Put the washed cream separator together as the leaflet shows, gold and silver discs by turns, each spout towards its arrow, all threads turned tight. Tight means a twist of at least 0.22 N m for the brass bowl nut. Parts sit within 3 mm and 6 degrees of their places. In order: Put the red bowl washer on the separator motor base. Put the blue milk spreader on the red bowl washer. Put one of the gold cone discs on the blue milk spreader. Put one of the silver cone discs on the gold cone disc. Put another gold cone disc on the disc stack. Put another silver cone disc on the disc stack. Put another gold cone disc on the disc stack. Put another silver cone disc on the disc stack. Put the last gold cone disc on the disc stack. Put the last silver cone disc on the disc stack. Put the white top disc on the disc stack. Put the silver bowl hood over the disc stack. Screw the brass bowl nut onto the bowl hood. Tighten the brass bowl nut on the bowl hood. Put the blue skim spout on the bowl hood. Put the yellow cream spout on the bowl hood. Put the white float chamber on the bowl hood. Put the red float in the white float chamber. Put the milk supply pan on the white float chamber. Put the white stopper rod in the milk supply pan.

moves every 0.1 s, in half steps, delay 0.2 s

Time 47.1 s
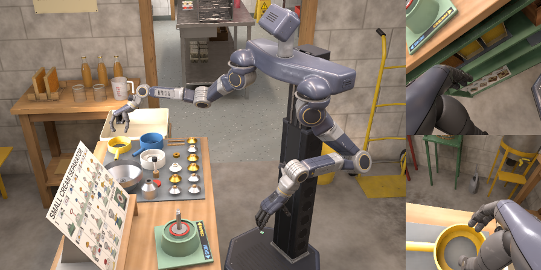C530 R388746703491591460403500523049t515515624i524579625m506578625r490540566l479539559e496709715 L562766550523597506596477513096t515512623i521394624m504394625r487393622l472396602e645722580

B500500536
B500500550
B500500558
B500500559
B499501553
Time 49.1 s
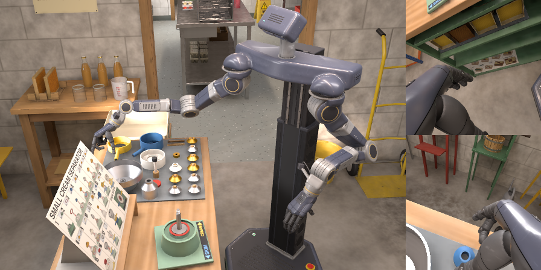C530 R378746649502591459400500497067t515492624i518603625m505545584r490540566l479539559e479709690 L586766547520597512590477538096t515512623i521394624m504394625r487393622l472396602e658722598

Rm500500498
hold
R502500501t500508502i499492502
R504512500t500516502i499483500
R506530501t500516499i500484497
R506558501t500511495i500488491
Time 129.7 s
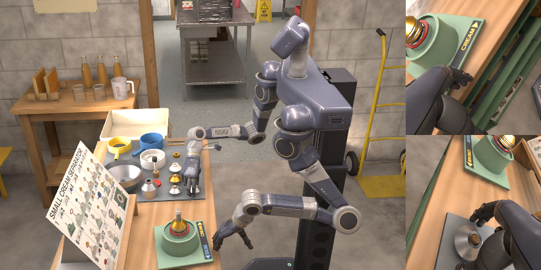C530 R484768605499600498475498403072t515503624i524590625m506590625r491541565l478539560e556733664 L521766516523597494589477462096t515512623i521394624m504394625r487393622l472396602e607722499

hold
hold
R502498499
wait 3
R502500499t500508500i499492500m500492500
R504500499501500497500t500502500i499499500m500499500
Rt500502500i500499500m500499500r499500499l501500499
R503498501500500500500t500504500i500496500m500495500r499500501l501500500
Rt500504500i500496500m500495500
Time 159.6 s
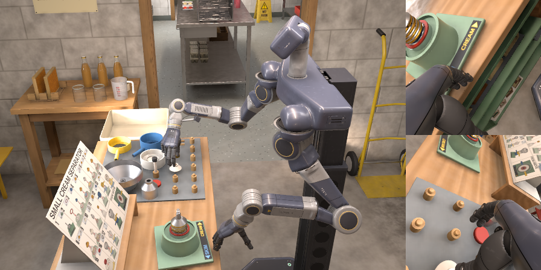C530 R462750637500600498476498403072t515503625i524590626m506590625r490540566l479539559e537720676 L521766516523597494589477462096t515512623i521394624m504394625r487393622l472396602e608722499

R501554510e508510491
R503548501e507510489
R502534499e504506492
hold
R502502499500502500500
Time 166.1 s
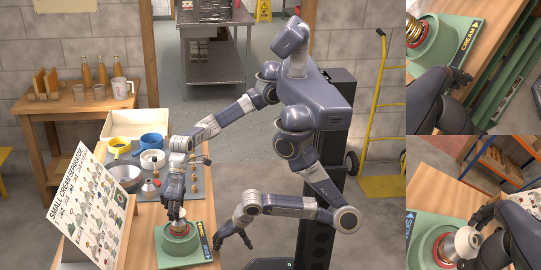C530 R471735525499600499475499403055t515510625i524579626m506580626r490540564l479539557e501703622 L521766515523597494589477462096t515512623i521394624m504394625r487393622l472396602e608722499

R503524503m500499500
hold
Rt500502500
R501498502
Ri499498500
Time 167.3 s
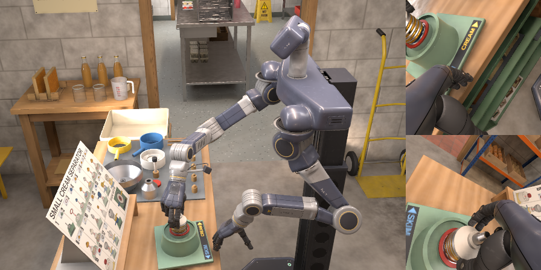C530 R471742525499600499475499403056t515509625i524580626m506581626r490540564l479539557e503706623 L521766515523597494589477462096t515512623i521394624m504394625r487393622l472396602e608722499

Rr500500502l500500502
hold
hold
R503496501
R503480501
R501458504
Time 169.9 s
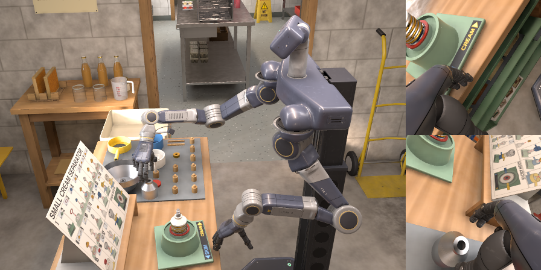C530 R436747601500600499476499403071t515504625i524589626m506589626r490540566l478539559e509708657 L521766516523597494589477462096t515512623i521394624m504394625r487393622l472396602e608722499

R502498499
hold
R502500499t500502500i500497500m500496500
R502508499t500510500i500489500m500488500
R504518499m500488500
R504518499t500509500i500490500m500495500
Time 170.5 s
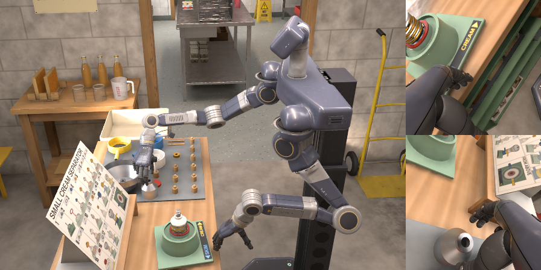C530 R436750601500600500476500403063t515507625i524585626m506584626r490540566l478539559e509708657 L521766516523597494589477462096t515512623i521394624m504394625r487393622l472396602e608722499

R502514499t500502500m500496500
R502508499t499502500
Rt499503500
Rt500501499
Rt500502499i500499499m500499499r500500499
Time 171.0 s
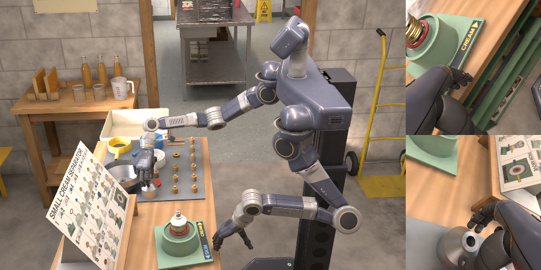C530 R436754601500600500476500403046t515515625i524575626m506576626r490540566l478539559e509709656 L521766516523597494589477462096t515512623i521394624m504394625r487393622l472396602e608722499

Rt500504500i500494500m500495500r500500501
Rt500505500m500495500r500500501
Rt500505500i500495500m500495500
Rt500505500i500494500m500495500
Rt500504500i500494500m500495500
Rt500504500i500494500m500495500
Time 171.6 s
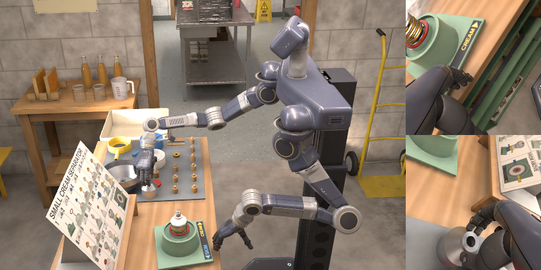C530 R436754601500600500476500403032t515522624i524569626m506569625r490540566l478539559e509710656 L521766516523597494589477462096t515512623i521394624m504394625r487393622l472396602e608722499

Ri499497499m500498499
Rt501511498i499495498m500495498r500500498l501500499
Rt501519495i498492497m500492496r500500497l501500497
Rt502521494i498491497m500491496r500500497
Rt502521494i498490497m500489496r500500497l501500497
Ri499489497r500500497
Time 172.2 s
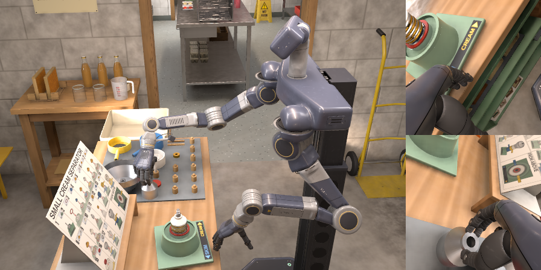C530 R436754601500600500476500403026t515525624i524564625m506567625r490540564l479539557e509710656 L521766516523597494589477462096t515512623i521394624m504394625r487393622l472396602e608722499

Rr500500497l500500498
Rr500500497l500500498
hold
Ri498490497r500501497l500501498
hold
hold
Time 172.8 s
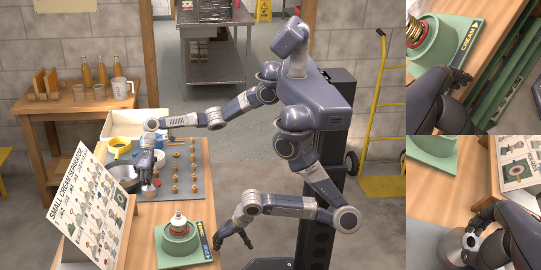C530 R436754601500600500476500403025t515525624i524564625m507567625r491540559l479539553e510710657 L521766516523597494589477462096t515512623i521394624m504394625r487393622l472396602e608722499

Rr499501499l500501499
R503500501
hold
Rr500502499l500501499
R503500501
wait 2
R503482501
R505458496
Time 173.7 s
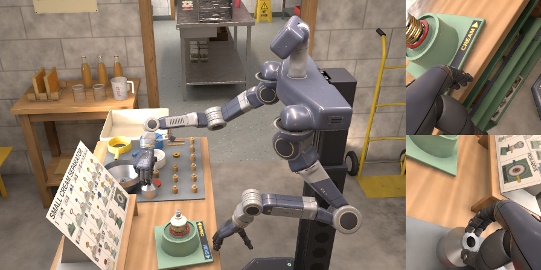C530 R436754601500600499476499403025t515525624i524564625m507567625r490543556l478542551e510710657 L521766516523597494589477462096t515512623i521394624m504394625r487393622l472396602e608722499

R511430477
R523414454
R534414432e481476494
R540420419
R544426411
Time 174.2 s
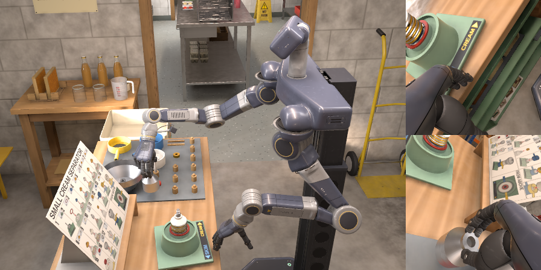C530 R440736592499600500476500403025t515525624i524564625m507566625r490543556l478542551e507706657 L521766516523597494589477462096t515512623i521394624m504394625r487393622l472396602e608722499

R546432409
R547438406
R550442403
R549444401t504520494e473466450
R549448401498502501500
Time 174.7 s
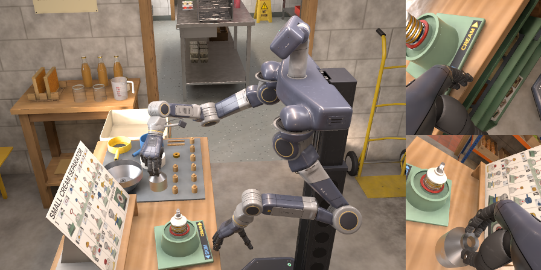C530 R451720569500600500476500403025t515525624i524564625m507566625r490543556l478542551e501701650 L521766515523597494589477462096t515512623i521394624m504394625r487393622l472396602e608722499

R551454399
R552460398
R552466396
R551478399e494470426
R542508418e503488444
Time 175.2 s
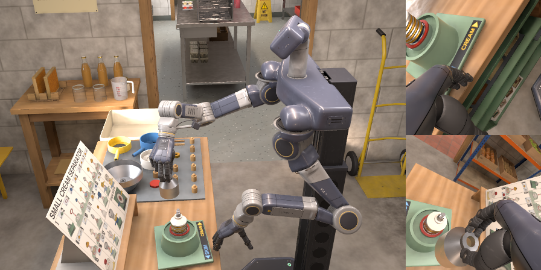C530 R464708541500600500475500403025t516526624i524564626m507566625r490543556l478542551e495693633 L521766515523597494589477462096t515512623i521394624m504394625r487393622l472396602e608722499

R530534446e508508466
R515548476t501520494
R505542496
R501524504
R501506504
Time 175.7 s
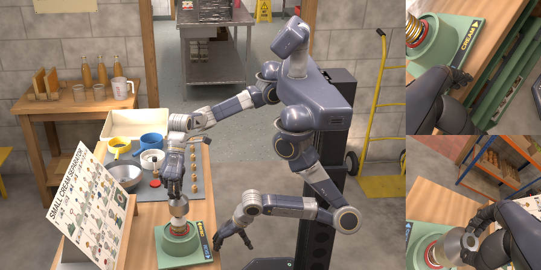C530 R472714525500600500475500403025t516526624i524564626m507566625r490543556l478542551e496691620 L521766515523597494589477462096t515512623i521394624m504394625r487393622l472396602e608722499

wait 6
R503496503
hold
R501498504
hold
R503500501499500503500
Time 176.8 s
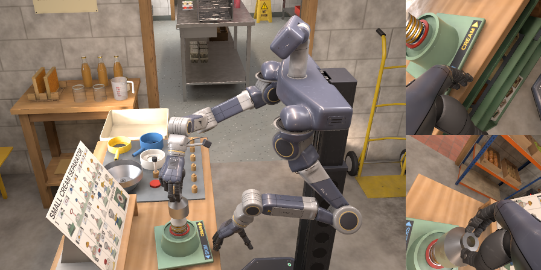C530 R472716525500600499475499403025t516526624i524564626m507566625r490543556l478542551e497693621 L521766515523597494589477462096t515512623i521394624m504394625r487393622l472396602e608722499

R504500501494500506500
R505508503494500508500
R503522503
R503536503
R501546502
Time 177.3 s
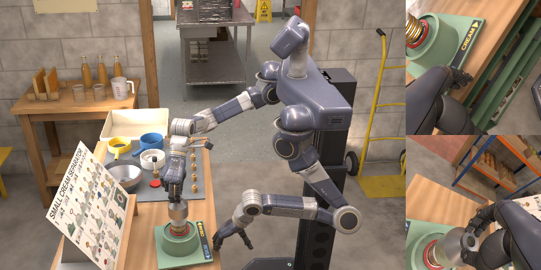C530 R472719525495600497475496403025t516526624i524564626m507566625r490543556l478542551e498696623 L521766515523597494589477462096t515512623i521394624m504394625r487393622l472396602e608722499

R501550502
R503550501
R503542503
R503528503
R501514502
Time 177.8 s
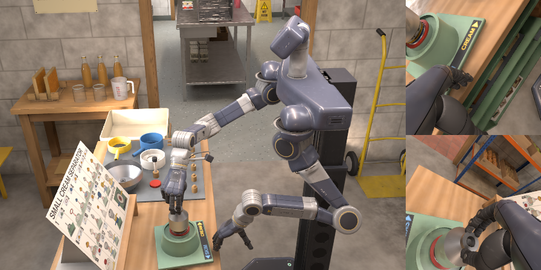C530 R472731525496600497475496403025t516526624i524564626m507566625r490543556l478542551e500702624 L521766515523597494589477462096t515512623i521394624m504394625r487393622l472396602e608722499

hold
R503500501
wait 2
Rt500510498i499495499m499495499
Rt500499500i500499500m500499500
Rt500498500i500501500m500501500
Rt500498500i500503500m500503500
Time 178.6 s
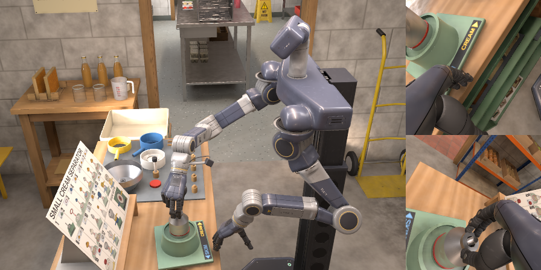C530 R472734525495600497475496403025t516525624i524564626m506566625r490543556l478542551e502704624 L521766515523597494589477462096t515512623i521394624m504394625r487393622l472396602e608722499

Rt500497500i500504500m500504500
Rt500493500i500510500m500508500r500499502l500499501
Rt500492500i500511500m500509500r500497503l501497503
Rt500495500r500499505l500499504
Rr500499504l500499503
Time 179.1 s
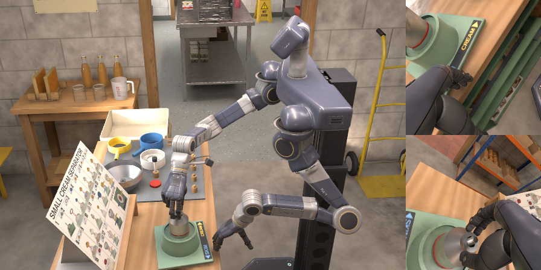C530 R472734525495600497475496403036t515520624i524570626m506572626r490543556l478542551e502704624 L521766515523597494589477462096t515512623i521394624m504394625r487393622l472396602e608722499

Ri499501500l501499506
Rr500500502
Rr500500502
Rr500500502
Rr500500502
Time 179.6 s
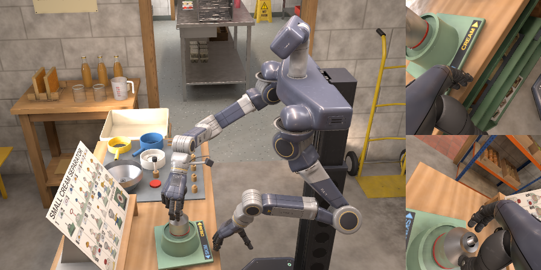C530 R472734525495600497475496403048t515515624i524578626m506578626r490541562l479539558e502704624 L521766515523597494589477462096t515512623i521394624m504394625r487393622l472396602e608722499

R503488503r500500502e493490504
R501468504
R499452528r500500501
R499450566499500498500
R494462601
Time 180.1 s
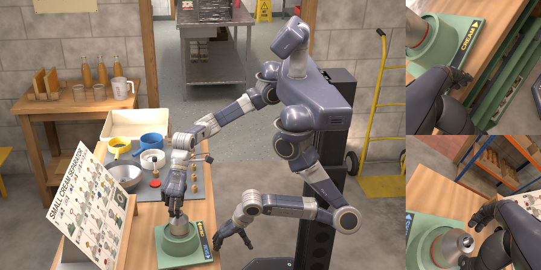C530 R472730526495600497475496403048t515515624i524578626m506578626r490541565l479539559e500702624 L521766515523597494589477462096t515512623i521394624m504394625r487393622l472396602e608722499

R494482620501500497500
R492498627e523522589
R492506627503500497500e532522589
R492512627e541524583
R494516626e547528577
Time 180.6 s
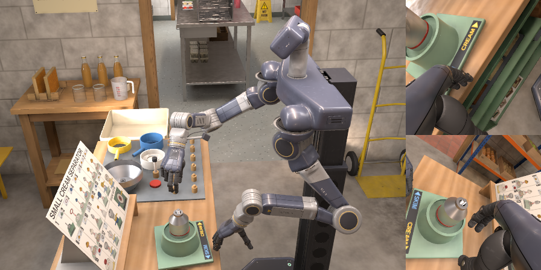C530 R470724555496600497474496403048t515515624i524578626m506578626r490541566l479539559e503706644 L521766516523597494589477462096t515512623i521394624m504394625r487393622l472396602e608722499

R494518626503500497500e551526571
R494522626e554522562
R492524627e557520557
R493526625501498497500
R493526625
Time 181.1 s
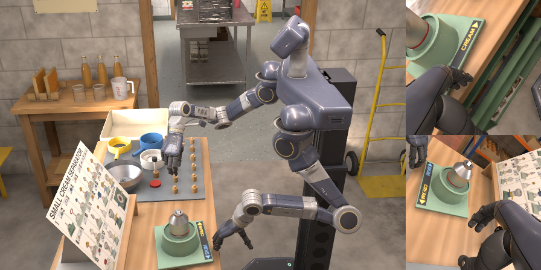C530 R467729589498600498474498403048t515515624i524578626m506578626r490541566l479539559e516713664 L521766516523597494589477462096t515512623i521394624m504394625r487393622l472396602e608722499

R492528623
R492530623504500499500
R492530621e539498534
R492532621e534492531
R494534620e528492527
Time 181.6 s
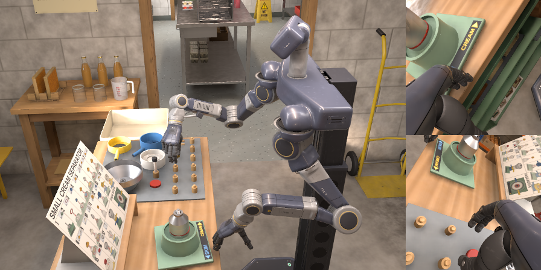C530 R465737622499600499475499403048t515515624i524578626m506578626r490541566l479539559e531717675 L521766516523597494589477462096t515512623i521394624m504394625r487393622l472396602e608722499

R494538620e520492523
R493540618e513488521
R492542616502500499500e504482520
R492544616e498478520
R494550608e491480516
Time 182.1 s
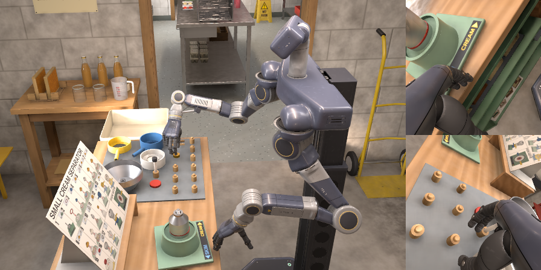C530 R462747655500600499475499403048t515515624i524578626m506578626r490541566l479539559e539715682 L521766516523597494589477462096t515512623i521394624m504394625r487393622l472396602e608722499

R494556590e486482509
R497556562e486488503
R501550527
R500534506
hold
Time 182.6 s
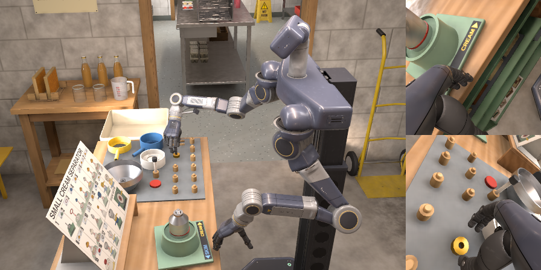C530 R461762679500600499475499403048t515515624i524578626m506578626r490541566l479539559e537711685 L521766516523597494589477462096t515512623i521394624m504394625r487393622l472396602e608722499

R501500497
hold
hold
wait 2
R501498496
hold
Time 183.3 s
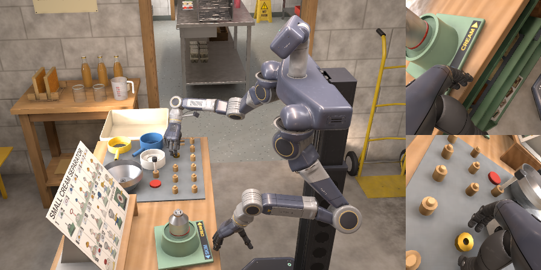C530 R461765679500600500475500403048t515515624i524578626m506578626r490541566l479539559e536711684 L521766516523597494589477462096t515512623i521394624m504394625r487393622l472396602e608722499

hold
hold
R503510497t500503500i500498500m500498500
R505520496t500509499i500495499m500495499r500500499l500500499
R503520497t500503499i500497499m500498499r500500501l500501500
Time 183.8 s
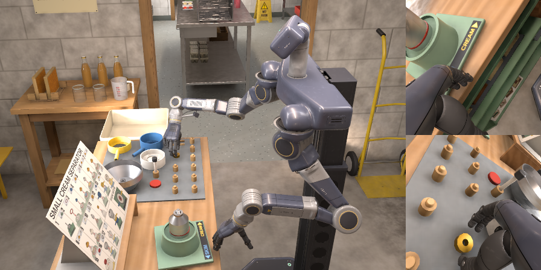C530 R461766679500600500475500403047t515516624i523578626m506578626r490541566l479539559e536712684 L521766516523597494589477462096t515512623i521394624m504394625r487393622l472396602e608722499

R502514499t500510499i500494499m500495499r500500499l500501499
R502508499t500498500i500501500m500500501r500500501l500500501
Rt500497501m500501501
R502498499500500500500t500495501i500502501
Rm500502500
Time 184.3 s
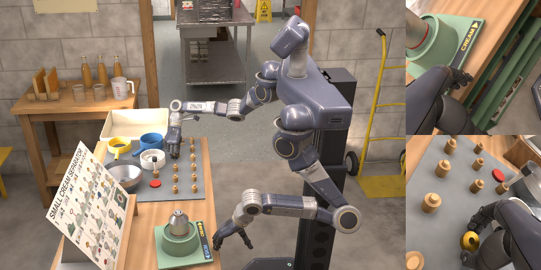C530 R461770678500600500475500403037t515522624i523574625m506573625r490540566l479539559e536713683 L521766516523597494589477462096t515512623i521394624m504394625r487393622l472396602e608722499

Rt500504500i500496500m500496500
Rt500506500i500494500m500495500
Rt500506500i500494500m500495500
Rt500505500i500494500m500495500
Rt499500500i500494500m500495500
Rt500499500i500494500m500499500
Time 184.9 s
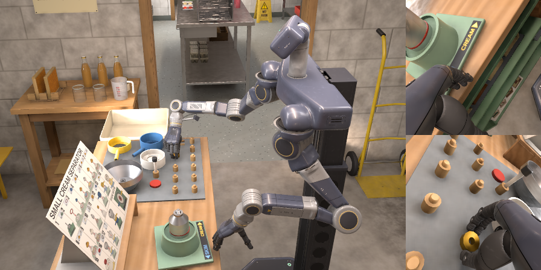C530 R461769678500600500475500403031t515523625i524570626m506570625r490540566l479539560e536713683 L521766516523597494589477462096t515512623i521394624m504394625r487393622l472396602e608722499

Rt500506499i500498499m500498499r500500499l500500499
Rt501514497i499497498m500496498r500500497l500500497
Rl501500497
Rt501511497r500500497l501501497
Rt501510498i500495499m500495498r500500497l501501497
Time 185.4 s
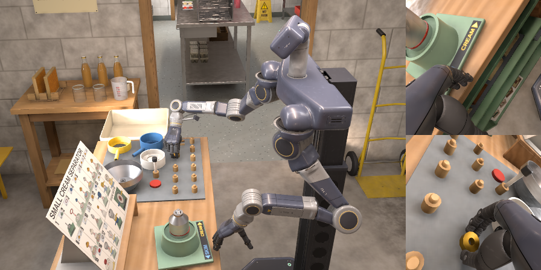C530 R461769678500600500475500403027t515524625i524566625m506567625r490541565l478539559e536713683 L521766516523597494589477462096t515512623i521394624m504394625r487393622l472396602e608722499

Rr500500497
Rt501510498i499494499r500500497l500500498
Rt501511498r500500497l500500498
Rl500500498
R501494497t501512497m500494498r500501498l500501498
